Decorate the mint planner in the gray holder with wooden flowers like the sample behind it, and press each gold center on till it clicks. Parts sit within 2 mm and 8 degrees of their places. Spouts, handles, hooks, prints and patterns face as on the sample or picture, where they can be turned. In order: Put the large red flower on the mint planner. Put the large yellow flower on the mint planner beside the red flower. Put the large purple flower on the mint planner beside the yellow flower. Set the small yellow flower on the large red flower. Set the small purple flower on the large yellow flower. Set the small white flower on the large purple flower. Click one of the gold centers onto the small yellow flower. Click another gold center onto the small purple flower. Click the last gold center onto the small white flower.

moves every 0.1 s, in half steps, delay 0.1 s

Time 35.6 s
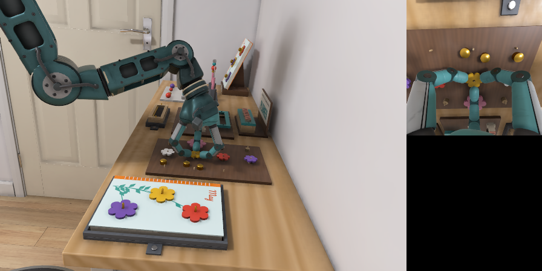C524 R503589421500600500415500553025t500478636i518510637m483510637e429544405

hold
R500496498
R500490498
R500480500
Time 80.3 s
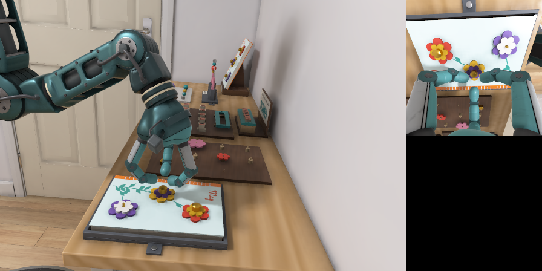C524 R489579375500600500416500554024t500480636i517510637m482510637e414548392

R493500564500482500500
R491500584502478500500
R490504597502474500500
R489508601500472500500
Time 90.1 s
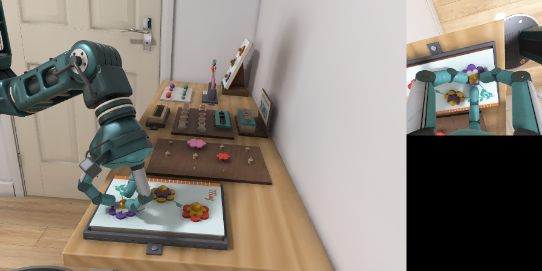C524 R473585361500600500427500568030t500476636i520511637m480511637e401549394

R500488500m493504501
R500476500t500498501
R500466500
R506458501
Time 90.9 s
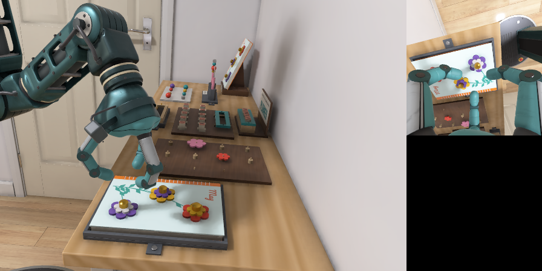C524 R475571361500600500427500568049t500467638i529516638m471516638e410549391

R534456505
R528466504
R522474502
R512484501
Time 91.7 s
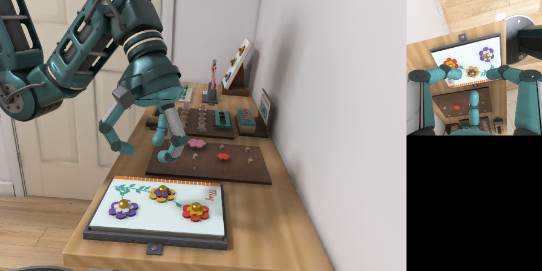C524 R484559362500600500427500568049t500467638i529516638m471516638e424546387

hold
hold
hold
hold
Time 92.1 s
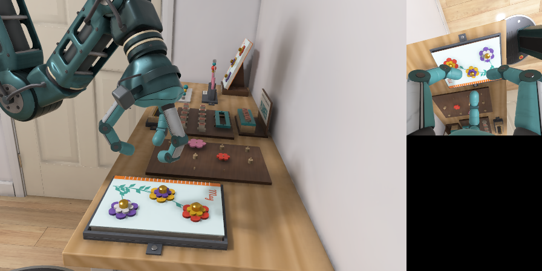C524 R484559362500600500427500568049t500467638i529516638m471516638e424546387

hold
hold
hold
hold
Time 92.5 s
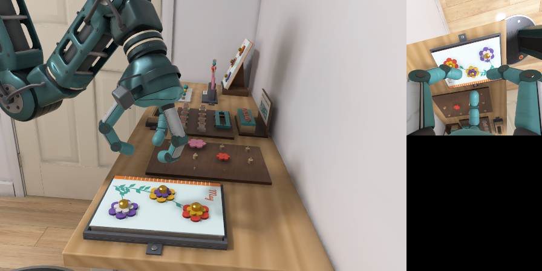C524 R484559362500600500427500568049t500467638i529516638m471516638e424546387

done
